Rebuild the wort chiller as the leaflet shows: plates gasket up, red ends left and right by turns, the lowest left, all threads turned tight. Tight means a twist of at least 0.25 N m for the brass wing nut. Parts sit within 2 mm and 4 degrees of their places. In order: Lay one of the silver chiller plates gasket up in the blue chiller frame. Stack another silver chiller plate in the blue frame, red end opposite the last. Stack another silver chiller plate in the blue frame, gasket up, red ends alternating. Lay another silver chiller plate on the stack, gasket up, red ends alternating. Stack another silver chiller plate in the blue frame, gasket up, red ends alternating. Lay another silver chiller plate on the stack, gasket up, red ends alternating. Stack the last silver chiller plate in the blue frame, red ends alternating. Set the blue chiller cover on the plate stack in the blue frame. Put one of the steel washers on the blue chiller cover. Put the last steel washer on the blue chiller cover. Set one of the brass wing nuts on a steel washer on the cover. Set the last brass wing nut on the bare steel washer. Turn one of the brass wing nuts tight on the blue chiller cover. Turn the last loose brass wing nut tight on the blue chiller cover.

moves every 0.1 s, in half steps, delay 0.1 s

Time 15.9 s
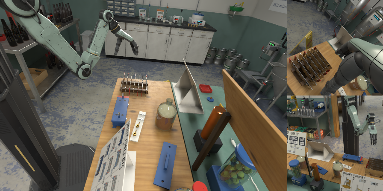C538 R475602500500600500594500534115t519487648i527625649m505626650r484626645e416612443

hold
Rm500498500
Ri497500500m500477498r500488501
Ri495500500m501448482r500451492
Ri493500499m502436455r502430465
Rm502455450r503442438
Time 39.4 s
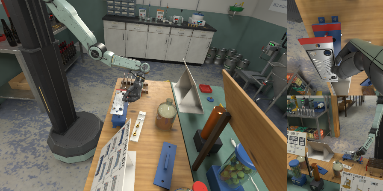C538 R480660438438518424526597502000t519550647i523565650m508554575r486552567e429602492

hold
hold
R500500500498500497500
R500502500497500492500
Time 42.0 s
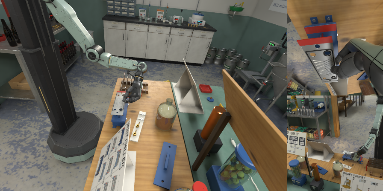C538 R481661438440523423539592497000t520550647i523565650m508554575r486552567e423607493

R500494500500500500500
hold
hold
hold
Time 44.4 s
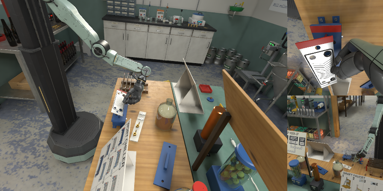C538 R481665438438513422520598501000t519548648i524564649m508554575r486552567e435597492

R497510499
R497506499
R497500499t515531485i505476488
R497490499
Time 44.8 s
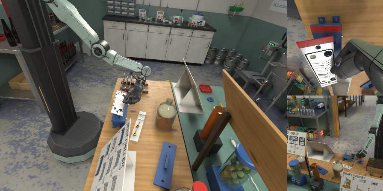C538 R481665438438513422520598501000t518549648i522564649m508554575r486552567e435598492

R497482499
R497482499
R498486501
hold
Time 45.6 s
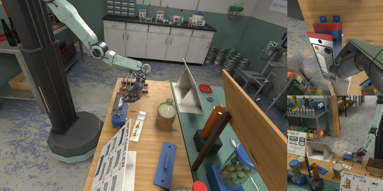C538 R481661438438514423521598502000t525549648i522564649m508554575r486552567e432600492

R500496500t506531485
R500492500
R502488499499500503500
R507486500500500504500
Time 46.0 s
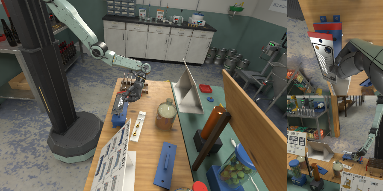C538 R481660438438514423521598502000t525549648i522565649m508554575r486552567e431601492

R513488501501500506500t505531485
R514490503504500510500
R511494503504500507500
R508496502503500505500t503530486i505474488
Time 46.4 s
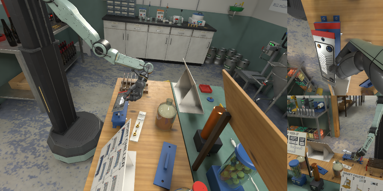C538 R483657438438512423515599503000t525550648i522565650m508554575r486552567e436596492

hold
hold
hold
R500498500
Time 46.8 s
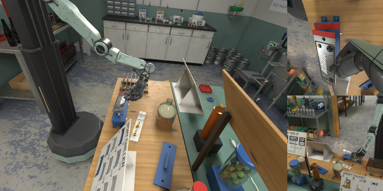C538 R484657438438512423514599504000t525550648i522566650m508554575r486552567e439593491

Rt502529486i505473487e496514500
Re491530501
Re491538501
Re494536501
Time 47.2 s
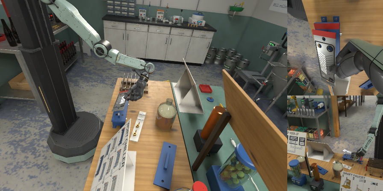C538 R484657438438512423514599505000t525550648i523566650m508554575r486552567e438597491

R500500500e496528500
R500502500e500516500
R500500500t501529486i505472486
hold
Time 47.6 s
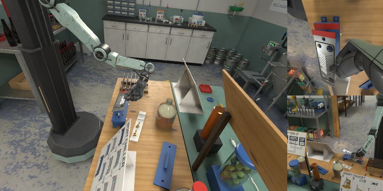C538 R484657438438512423514599505000t525550648i523566650m508554575r486552567e436603492

hold
hold
R500500500501500502500
R500502500504500502500t500529486
R500504500507500503500
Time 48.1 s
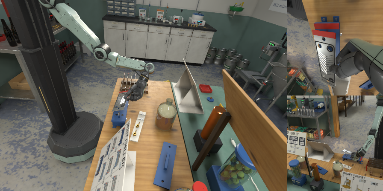C538 R484657438438512423513599505000t525550648i522566650m508554575r486552567e437603491

R498506501508498505500
R497506499509498506500
R497504499510498505500
R500504500510498505500
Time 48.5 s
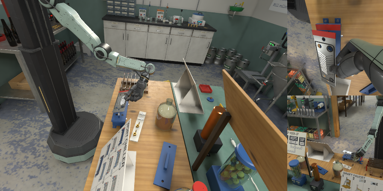C538 R484658438438514423510599510000t524550648i522566650m508554575r486552567e438602491

R500504500509498506500t499529486
R500502500507498503500
R500504500504500502500
hold
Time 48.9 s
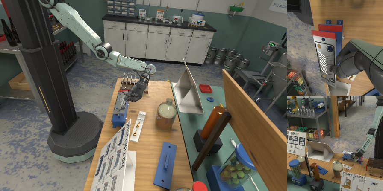C538 R484659438439517423506598517000t524550648i522566650m508554575r486552567e439600489

hold
hold
R498500501
R498504501t498528486i506471486
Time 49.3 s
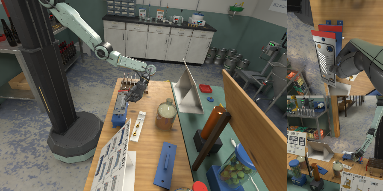C538 R484660438438517423505598518000t524550648i522566650m508554575r486552567e440599489

R500508500
R501512502
R501514502
R500512500
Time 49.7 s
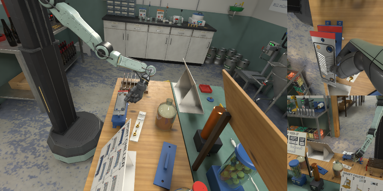C538 R484662438438517423505598517000t523550648i522566650m508554575r486552567e441599489

R500508500
hold
hold
hold
R497502499498502497500t498528486
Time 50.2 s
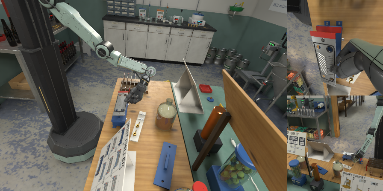C538 R484663438438517423505598517000t523550648i522566650m508554575r486552567e442598489

R497506499499502494500
R498510501500500488500
R500514500498500485500t497522490i504477490
R497516499497500483500t499507497i501492497
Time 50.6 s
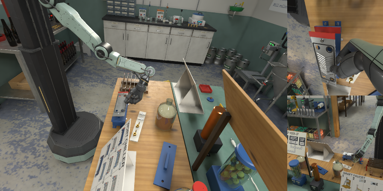C538 R484665438439520424511598517000t522550647i522566650m508554575r486552567e438601489

R497514499497500483500t500499500i499500500
R497510502499500487500i498500500
R498506501500500493500t501500500i499500500
Rt500499500i500500499
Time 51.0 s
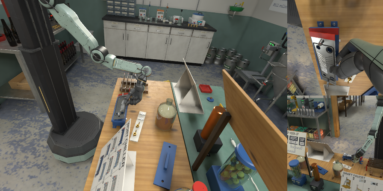C538 R483668438441526423523596515000t522548648i522568651m508554575r486552567e431608491

R500502500499500498500t500497500i499502499
R500500500t500496500i500504499
hold
Rt500499500i499504500
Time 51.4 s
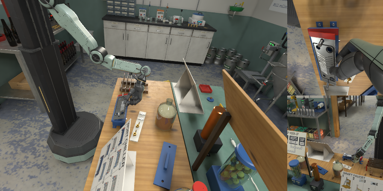C538 R484668438442527423524596515000t522546648i522569649m508554575r486552567e430609491

R503502501
R508502502i499504501
R518502506
R525500506i499504501
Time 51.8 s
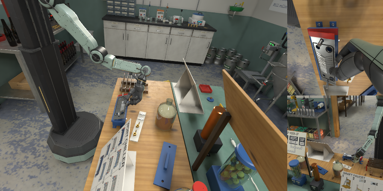C538 R484668438442527423525596515000t522544648i522570649m508554575r486552567e431608491

R528496511501500497500
R529490517500500493500t500498500i500501500m500500502r500499503
R526488526498502482500t498496500i500499500m500496505r500499506
R523486537497504473500t498496501i500498500m500500507r500499506
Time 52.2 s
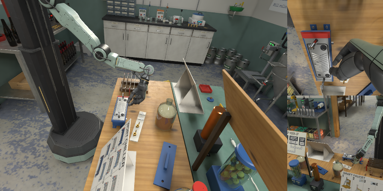C538 R490668441442528423526595515001t522544648i521574650m508554576r486552568e436603491

R517486546499504468500t498497501i500498500m500500505r500499506
R516484552497504464500m500501508r500498505
R513484555497504464500r500498505
R514486560497504464500m499500506
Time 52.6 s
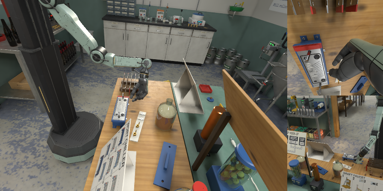C538 R496664453449542425552584512004t520540649i521573650m508552586r487549577e425613498

R517486565497504464500
R516486568497504464500r500500501
R518486571497504464500
R519486575497504464500
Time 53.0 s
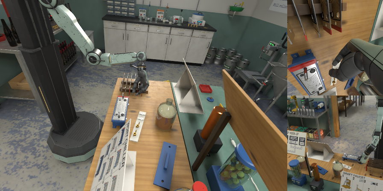C538 R499662465459552425572569509004t520540649i521573650m508552590r487549579e418618503

R519488580497504464500
R518492585497504464500
R518494590497504464500
R520500593497504464500
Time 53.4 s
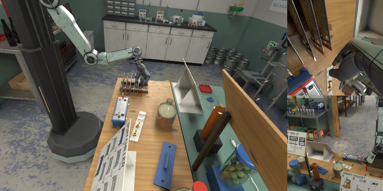C538 R504660483473560425588546505004t520540649i521573650m508552590r487549580e411622510

R522506595496504463500
R518512597497504464500
R517518591498504466500
R515520585499504468500
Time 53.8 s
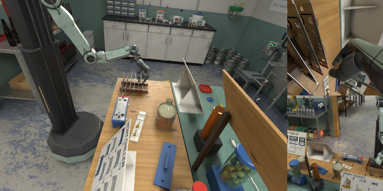C538 R509661505487564424598520501004t520540649i521573650m508552590r487549580e407623517

R511518564499502475500
R507514541499500484500
R503508517500500493500
hold
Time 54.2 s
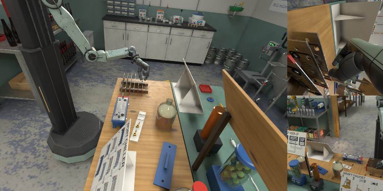C538 R512665519498564423600501498004t520540649i521573650m508552590r487549580e406622523

R500500500
R500500500
hold
R499504498
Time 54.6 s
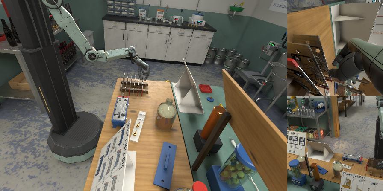C538 R512665520498564423600500498004t520540649i521573650m508552590r487549580e406622523

R499508498
R499516498
R499522498
R499524498
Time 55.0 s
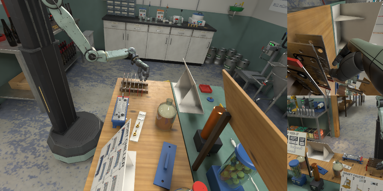C538 R512668519498564423600500498004t520540649i521573650m508552590r487549580e406622523

R499522498t499502500i500499500
R500518500t499506500i500496500
R500512500
Rt500505500i501495500
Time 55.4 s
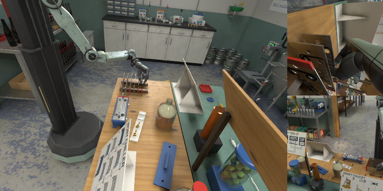C538 R512672519498564423600500498000t519543649i521570650m507552590r487549580e406622523

Ri500495500
R500500500t500500499i500495500
Rt500499500i501495500
Rt501513496i502489496m500500498r500500499
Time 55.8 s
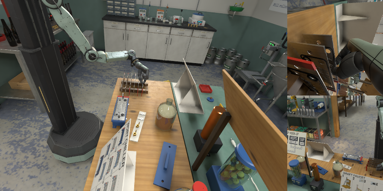C538 R512672519498564423600500498000t519545649i522566651m507552590r487549580e406622523

Rt503526490i504479490m501500496r500500496
Rt505535484i506472484
Rt504532485i506471484m500500496r500500496
Rt504531486i506470485m500500496r500500497
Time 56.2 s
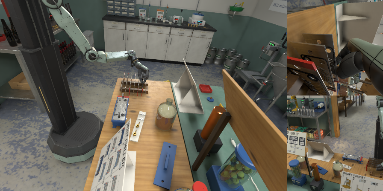C538 R512673519498564423600500498000t519549648i522564650m508553586r487549576e406622523

Rm500500496r500500497
R500494500m500500496r500501497
R500486500
R500472500t504530486m500500496r500501497
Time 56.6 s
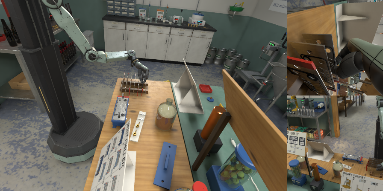C538 R512671519499564423600500498000t519549648i522565650m508553580r487550572e406622523

R501460497
R508450486501500506500i506469484m500501497r500501497
R514442470501502513500
R522442449502504522500
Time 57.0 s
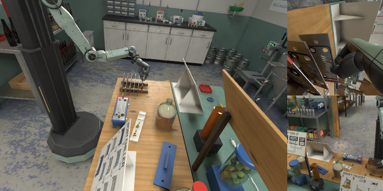C538 R514661516495564424600505498000t518550648i523565650m508554577r486551568e408622522

R527448429503504531500
R519454417503504536500
R507458413502502537500t507529487m500500499r500501499
R491466414500500538500
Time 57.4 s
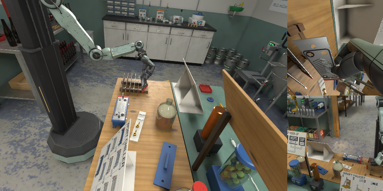C538 R517651501479563425596527496000t518550648i523565650m508554576r486551568e417617519

R477472413500500538500
R466482415499500536500
R457490416497500537500
R450498416497498537500
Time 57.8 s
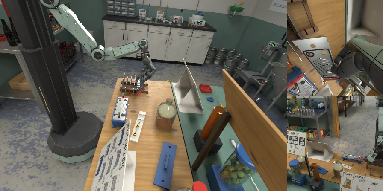C538 R509646479461553425583556496000t518550648i523565650m508554576r486552567e425614510

R444506415497498537500
R441514417496500538500
R442520418496500538500
R446528418498500539500
